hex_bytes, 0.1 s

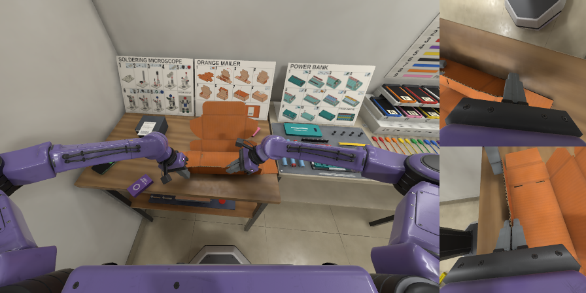R 43 565 327, -67 74 2, 2 0 100, 7. L -139 583 311, 35 94 -1, -94 35 3, 0. Base. Head 0 52. Camera 1435, 0 78 62, 100 0 0

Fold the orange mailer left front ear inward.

800800800800800800FEC7657C38137C18057F4FFF800800800800800
